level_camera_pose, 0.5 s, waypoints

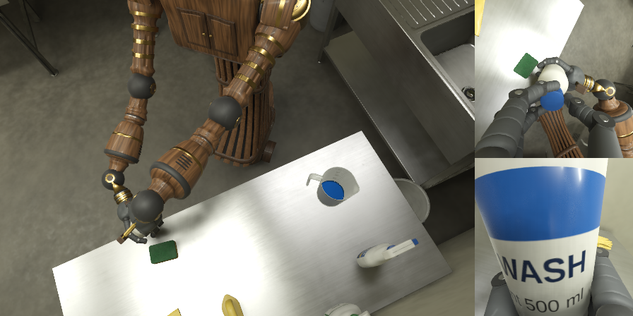R -361 1172 157, 52 22 -82, -78 -28 -56, 16, tips 0 -21 142, 23 13 145, 0 12 144, -23 12 144. L -331 1015 187, -34 94 3, -70 -28 66, 31, tips 0 22 144, 23 0 142, 0 -26 146, -23 -14 146. Camera 2191, -4 94 35, 100 5 0
R410793289552522418422472444016t500500500i500500500m500500500r500500500 L417754297466594503430472566031t500500500i500500500m500500500r500500500

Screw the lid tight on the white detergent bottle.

R410793289553522418422473443001t500519494i500494498m500493498r500493498 L418754297466594503511501599016t500478490i500501501m500517495r500514495
